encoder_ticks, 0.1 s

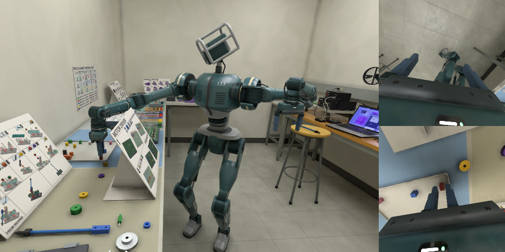R joints 68 36 -61 49 -113 90 63, 592 -372 45, -1 1 -100, 82 58 -1, 19. L joints 89 128 -69 141 -73 102 -123, 162 426 224, 0 -1 -100, 66 -75 1, 110. Torso joints 378. Base. Camera 1215 481 500, -84 -47 -29, -50 87 5
2821,2459,1353,2602,765,3074,2765,19,3062,3504,1266,3654,1217,3209,645,110,378,0,0,2048

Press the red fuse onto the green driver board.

2819,2460,1351,2604,762,3067,2766,19,3061,3504,1265,3654,1217,3209,645,110,377,0,0,2048
